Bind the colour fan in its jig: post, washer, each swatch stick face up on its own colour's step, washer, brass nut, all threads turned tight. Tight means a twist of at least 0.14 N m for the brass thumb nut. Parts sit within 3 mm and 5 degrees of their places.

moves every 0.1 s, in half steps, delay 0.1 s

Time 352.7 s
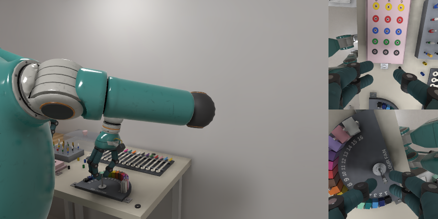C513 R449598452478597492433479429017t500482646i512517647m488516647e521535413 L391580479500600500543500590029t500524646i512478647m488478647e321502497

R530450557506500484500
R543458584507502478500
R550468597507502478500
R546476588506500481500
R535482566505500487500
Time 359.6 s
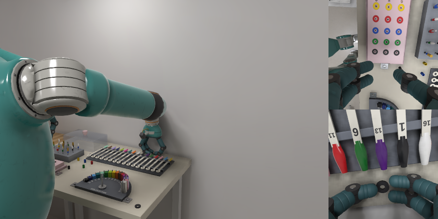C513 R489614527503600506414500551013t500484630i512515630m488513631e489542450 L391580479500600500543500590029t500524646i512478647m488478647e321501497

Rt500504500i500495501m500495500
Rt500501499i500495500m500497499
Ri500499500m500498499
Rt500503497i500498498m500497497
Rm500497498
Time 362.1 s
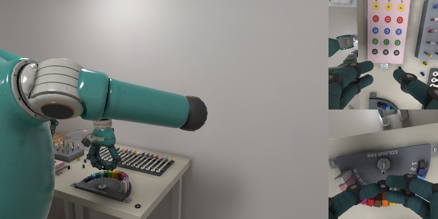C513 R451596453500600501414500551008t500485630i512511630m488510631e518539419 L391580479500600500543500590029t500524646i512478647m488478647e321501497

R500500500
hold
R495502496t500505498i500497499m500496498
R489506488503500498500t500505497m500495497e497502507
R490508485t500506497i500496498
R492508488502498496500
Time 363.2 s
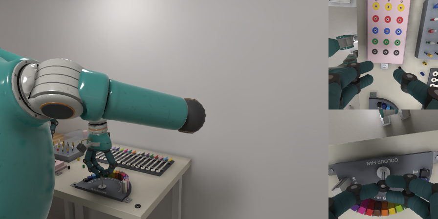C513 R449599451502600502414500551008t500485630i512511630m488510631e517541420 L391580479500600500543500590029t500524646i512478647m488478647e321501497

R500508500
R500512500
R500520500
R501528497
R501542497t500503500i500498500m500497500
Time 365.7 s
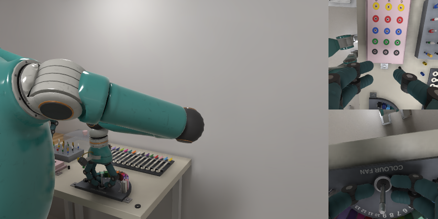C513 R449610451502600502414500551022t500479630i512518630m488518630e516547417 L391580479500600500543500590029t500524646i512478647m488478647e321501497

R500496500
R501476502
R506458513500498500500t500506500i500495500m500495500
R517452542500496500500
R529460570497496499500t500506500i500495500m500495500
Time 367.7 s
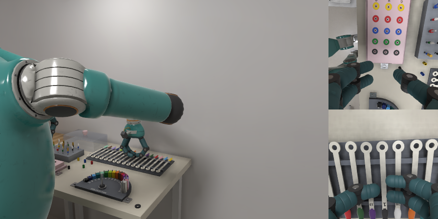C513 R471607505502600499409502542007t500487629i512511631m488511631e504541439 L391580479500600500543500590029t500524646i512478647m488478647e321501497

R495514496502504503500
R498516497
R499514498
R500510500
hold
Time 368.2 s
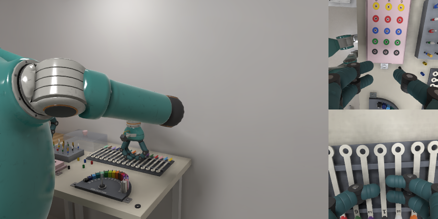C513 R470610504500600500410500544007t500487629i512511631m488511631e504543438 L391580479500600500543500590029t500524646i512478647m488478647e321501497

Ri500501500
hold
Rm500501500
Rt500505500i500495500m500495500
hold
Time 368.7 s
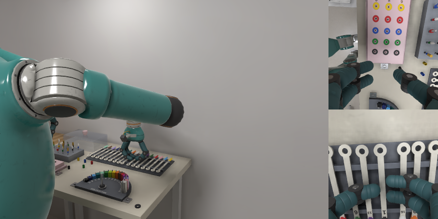C513 R470610504500600500410500544007t500488629i512512631m488511631e504543438 L391580479500600500543500590029t500524646i512478647m488478647e321501497

Ri500495500m500495500
Rt500501499i500499499m500499499
Rt500503497i500498498m500498498
hold
R500498500t500504497i500497498m500497498
R500486500
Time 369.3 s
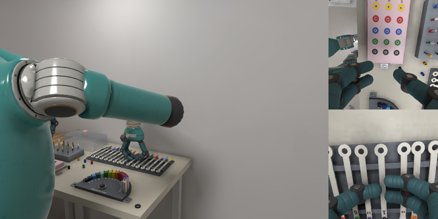C513 R470610504500600500410500544002t500489630i512509631m488509631e504543438 L391580479500600500543500590029t500524646i512478647m488478647e321501497

R501476502
R501480502
hold
hold
R499496498500498500500
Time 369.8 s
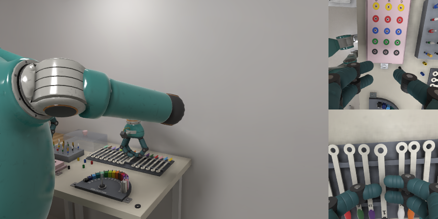C513 R470606504500600500410500544002t500489629i512509631m488509630e504541438 L391580479500600500543500590029t500524646i512478647m488478647e321501497

R498474497500482500500
R495452493498464501500e512466499
R483448475499450503500
R468458454498440501500
R455478434498436501500
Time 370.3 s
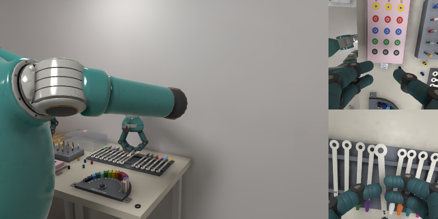C513 R469598502500600500402500521002t500489629i512509631m488509630e507536437 L391580479500600500543500590029t500524646i512478647m488478647e321501497

R448492421498436501500
R443500413498438501500
R441500414499438503500
R441502414499436503500
R441500414498436501500
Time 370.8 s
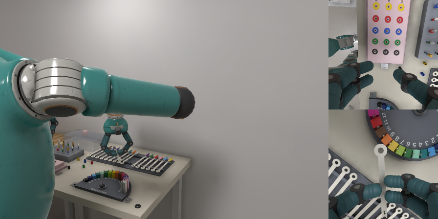C513 R455596481500600500407500463002t500489629i512509631m488509630e511535432 L391580479500600500543500590029t500524646i512478647m488478647e321501497

R442500416498438501500
R446500421498440501500
R458506439498454501500
R473510460498470501500
R486508480498486501500
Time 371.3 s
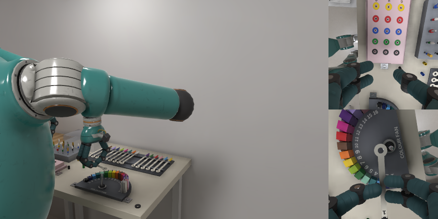C513 R440596460500600501440501420002t500489629i512509631m488509630e510537433 L391580479500600500543500590029t500524646i512478647m488478647e321501497

hold
hold
hold
R499504498502500503500
R499508498503500505500
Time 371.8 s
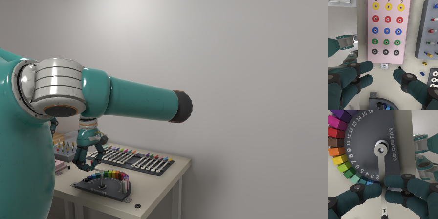C513 R438597457500600500445500416002t500489629i512509631m488509630e509538433 L391580479500600500543500590029t500524646i512478647m488478647e321501497

R501510497
R500512500
R500518500
R500526500
R499534498
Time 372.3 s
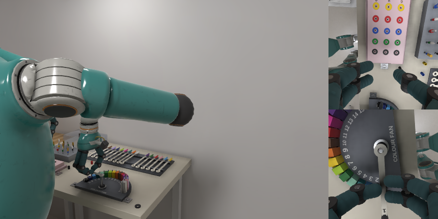C513 R438601457498600501445500416002t500489629i512509631m488509630e510540431 L391580479500600500543500590029t500524646i512478647m488478647e321501497

R499538498
R500532500
R500522500
R500510500
hold
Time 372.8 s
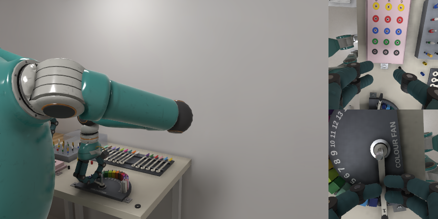C513 R438609457498600501445500416002t500489629i512509631m488509630e509545430 L391580479500600500543500590029t500524646i512478647m488478647e321501497

hold
Rt500502498i500499499m500498499
Rt500500499i500499500m500499500
Rt500498500i500502500m500502500
Rt500497500i500503500m500503500
Ri500504500m500504500
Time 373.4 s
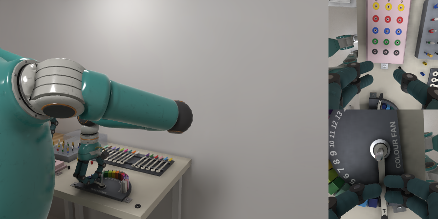C513 R438609457498600501445500416003t500489629i512509631m488509631e509545430 L391580479500600500543500590029t500524646i512478647m488478647e321501497

Rt500498500
Ri500502500m500502500
hold
R500488500500504500500
R500466500500514500500
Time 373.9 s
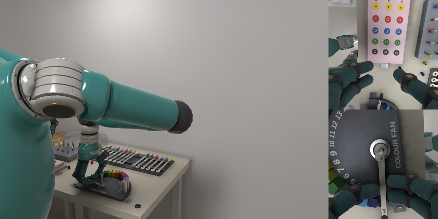C513 R438609457498600501445500416010t500486629i512513631m488513631e509545430 L391580479500600500543500590029t500524646i512478647m488478647e321501497

R501450512500530500500t500502500i500499500m500499500
R501444533499548498500t500504499i500497499m500497499
R503458561499560498500t500501500i500499500m500499500
R503480590499564498500i500499500m500499500
R504498604499564498500t500499501
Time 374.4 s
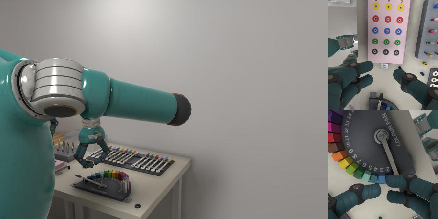C513 R438598464498600502421500439006t500489629i512512630m488512630e508540433 L391580479500600500543500590029t500524646i512478647m488478647e321501497

R504502609499562498500
R505504610499562498500
R505502610502564499500
R504504609502564499500
R504502611501562497500
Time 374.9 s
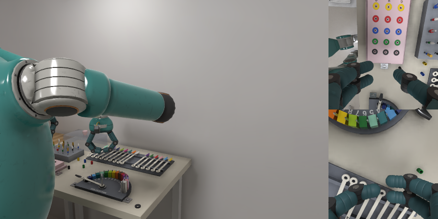C513 R440597496499600500400499500007t500488629i512511630m488511630e498541444 L391580479500600500543500590029t500524646i512478647m488478647e321501497

R504510601501558497500
R503522585502552496500
R502536559503538498500
R503544532
R503538512
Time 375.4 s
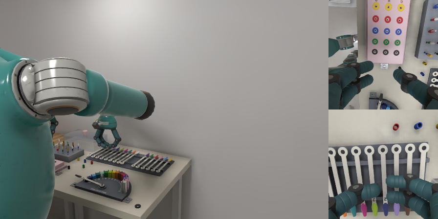C513 R440603518500600499410500544007t500488629i512511630m488511630e482542455 L391580479500600500543500590029t500524646i512478647m488478647e321501497

R499520503502500499500
R500504500
hold
hold
R499508496
R498514494500498500500e503500498
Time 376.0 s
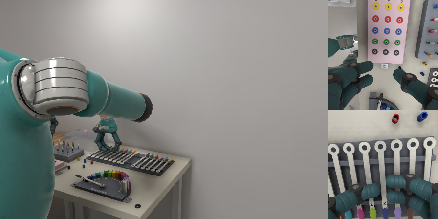C513 R441607519500600500410500544007t500488629i512511630m488511630e480544455 L391580479500600500543500590029t500524646i512478647m488478647e321501497

R498516497
R500512500
R499510498
hold
hold
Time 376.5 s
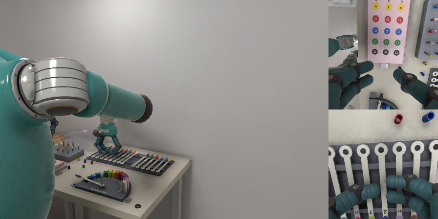C513 R441610518500600500410500544006t500488629i512511630m488511630e480545454 L391580479500600500543500590029t500524646i512478647m488478647e321501497

hold
Rt500505500i500495500m500496500
hold
Rt500505500m500496500
Rt500501499i500499500m500500499
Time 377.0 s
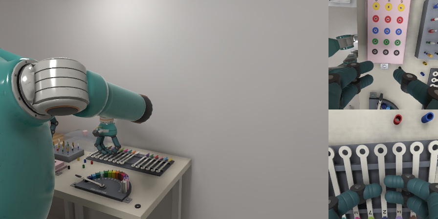C513 R440610518500600500410500544002t500490630i512509631m488509631e480545454 L391580479500600500543500590029t500524646i512478647m488478647e321501497

Rt500503497i500498498m500498498
Rt500504496i500497497
R500494500i500497498
R500480500i500496498m500497499
R501476502
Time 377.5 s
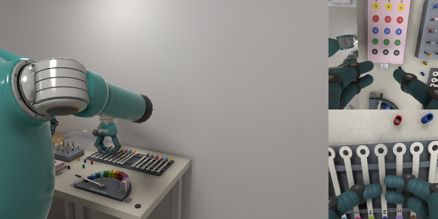C513 R440610518500600500410500544002t500490630i512509631m488509630e480545454 L391580479500600500543500590029t500524646i512478647m488478647e321501497

hold
hold
R500500500
hold
R500486500500492500500
R501464497498480501500
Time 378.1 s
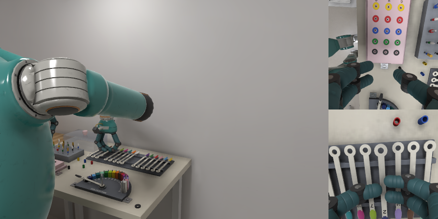C513 R441607518500600500410500544002t500490630i512509631m488509630e481543455 L391580479500600500543500590029t500524646i512478647m488478647e321501497

R499450481498466501500
R498450455498452501500
R501466427500444500500
R501484402499442503500
R499498389498442501500
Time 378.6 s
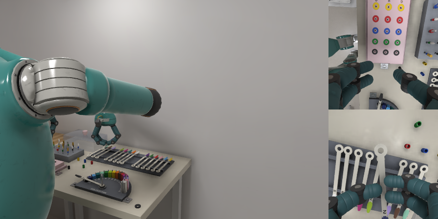C513 R440596509500600500400500510002t500490630i512509631m488509630e489539452 L391580479500600500543500590029t500524646i512478647m488478647e321501497

R498500387498442501500
R498500387498442501500
R498502387497442502500
R499502389497444502500e539492461
R498502395498446501500
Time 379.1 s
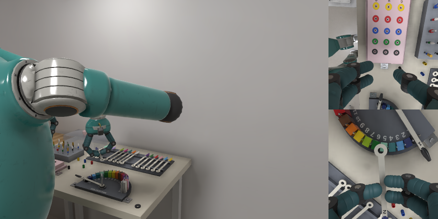C513 R440595482500600501408500462002t500490630i512509631m488509630e504540439 L391580479500600500543500590029t500524646i512478647m488478647e321501497

R499502413498456501500
R499508442497470499500
R500510471497484499500
R499506491
hold
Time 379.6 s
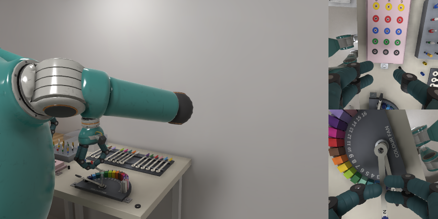C513 R440597459500600500430500428002t500490630i512509631m488509630e510539432 L391580479500600500543500590029t500524646i512478647m488478647e321501497

R500500500
R500500500
R500502500
R500508500500498500500
R500512500
R500516500
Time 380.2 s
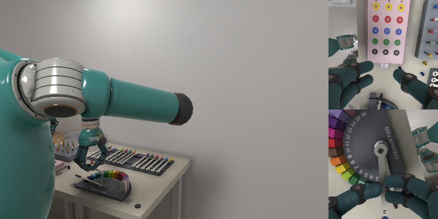C513 R440598459500600500431500428002t500490630i512509631m488509630e510540432 L391580479500600500543500590029t500524646i512478647m488478647e321501497

R500524500
R499538498
R499542498
R500534500
R500522500
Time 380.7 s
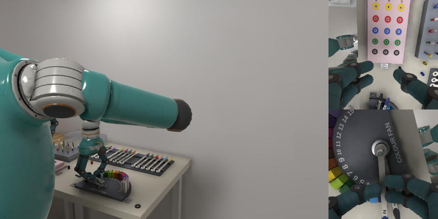C513 R440606459500600500431500428002t500490630i512509631m488509630e509544431 L391580479500600500543500590029t500524646i512478647m488478647e321501497

hold
hold
hold
Rt500502499i500498499m500498499
Rt500500501i500499500m500499500
Rt500498500i500502500m500502500
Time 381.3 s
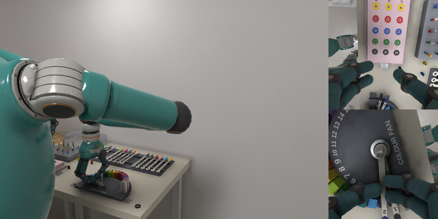C513 R440609459500600500431500428002t500490630i512509631m488509630e509545430 L391580479500600500543500590029t500524646i512478647m488478647e321501497

Rt500497500i500503500m500503500
Rt500496499i500504500m500504500
hold
hold
hold
R500490500500504500500
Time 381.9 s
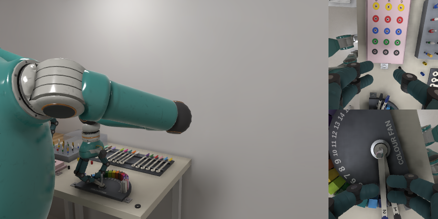C513 R440609459500600500431500428010t500486629i512513631m488513630e509545430 L391580479500600500543500590029t500524646i512478647m488478647e321501497

R500470500500510500500
R512452506502524499500t500502500i500499500m500499500
R530444518502540499500t500504499i500497499m500498499
R554456533499552498500t500502500i500499500m500499500
R582482548499556498500t500503499i500498499m500498499
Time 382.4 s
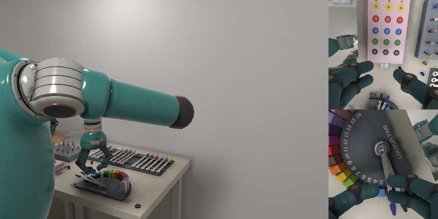C513 R442600461500600500419500441008t500487629i512512631m488512630e511541430 L391580479500600500543500590029t500524646i512478647m488478647e321501497

R597498557499558498500t500499501i500500501m500500501
R602504561501558497500
R601504562502558499500
R601502559502556499500
R601502559501556497500
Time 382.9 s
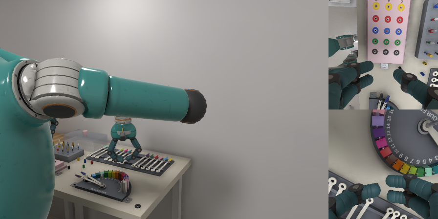C513 R465597474501600499401501486007t500488629i512511631m488512631e518535421 L391580479500600500543500590029t500524646i512478647m488478647e321501497

R600504560501556497500
R588512554501552497500
R570524542501542497500
R545536527502526496500
R523542513502512499500
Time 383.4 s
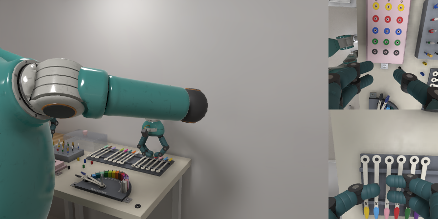C513 R491599489501600498407501536007t500487630i512511631m488512631e518535421 L391580479500600500543500590029t500524646i512478647m488478647e321501497

R508534504
R501516502
hold
R499500498
hold
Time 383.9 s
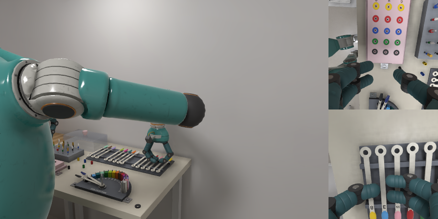C513 R495607492501600499410501544007t500487630i512511631m488512631e517538422 L391580479500600500543500590029t500524646i512478647m488478647e321501497

R500504500
R502512503
R502516503
R501516502
R502512499
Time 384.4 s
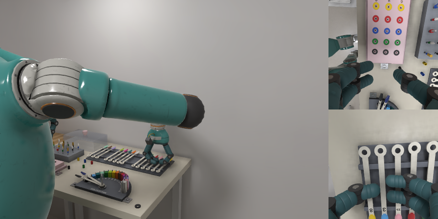C513 R495609493501600499410501543007t500487630i512511631m488512631e516539422 L391580479500600500543500590029t500524646i512478647m488478647e321501497

hold
Ri500500499
hold
Ri500501500
R500502500
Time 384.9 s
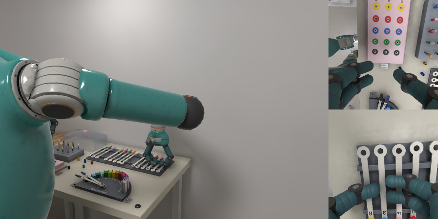C513 R496610493501600499410501543006t500487630i512511630m488511630e516539422 L391580479500600500543500590029t500524646i512478647m488478647e321501497

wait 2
Rt500505500i500495501m500496501
hold
Rt500505500i500495500m500496501
Rt500501499i500499499m500500499
Rt500503497i500498498m500498498
Rt500504496i500497497m500497498
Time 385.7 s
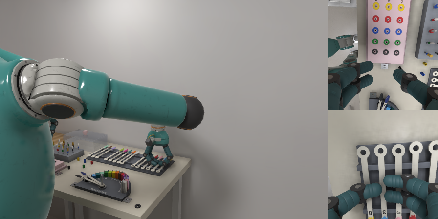C513 R496610493501600499410501543002t500490631i512509632m488509631e516539422 L391580479500600500543500590029t500524646i512478647m488478647e321501497

R500492500500498500500
R500474500500494500500t500505497
R493450497500482500500
R480430489500466500500
R453436474498454501500
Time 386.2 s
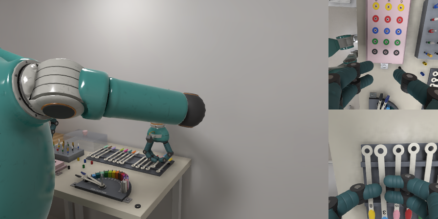C513 R495604492501600499407501538002t500490630i512509631m488509631e517537422 L391580479500600500543500590029t500524646i512478647m488478647e321501497

R421464452498448501500e508478490
R398488439499446503500e505492494
R390496435499448503500
R389504433499448503500
R389500438499448503500
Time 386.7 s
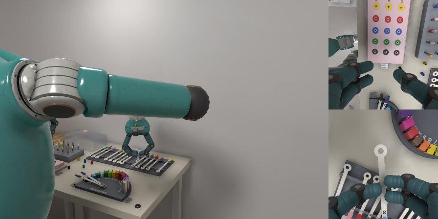C513 R474596479501600500400501492002t500490630i512509631m488509631e519533420 L391580479500600500543500590029t500524646i512478647m488478647e321502497

R391500437498448501500
R395500439498450501500
R414504450499460503500
R440508466499472503500
R468510481498486501500
